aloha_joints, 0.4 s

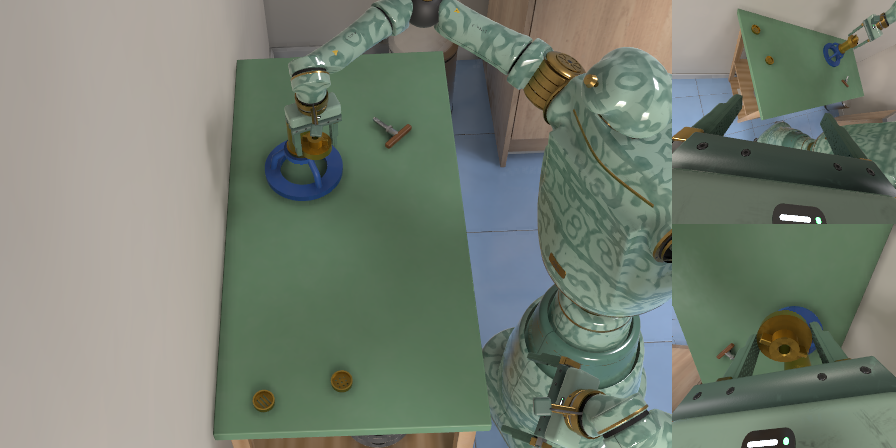R joints 124 58 -125 80 -103 99 -100, 510 -438 214, 0 1 -100, 100 -6 0, 70. L joints 77 69 -37 94 -96 110 -43, 469 328 389, 25 -70 -67, -70 -61 38, 110. Torso joints 361. Base. Camera 941 795 1698, -21 -55 -81, -92 40 -4
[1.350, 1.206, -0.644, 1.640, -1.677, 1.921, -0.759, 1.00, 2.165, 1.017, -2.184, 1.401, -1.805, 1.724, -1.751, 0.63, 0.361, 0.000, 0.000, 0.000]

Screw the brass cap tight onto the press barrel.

[1.349, 1.206, -0.645, 1.640, -1.677, 1.920, -0.759, 1.00, 2.148, 1.057, -2.147, 1.112, -1.887, 1.865, -2.310, 0.54, 0.362, 0.000, 0.000, 0.000]
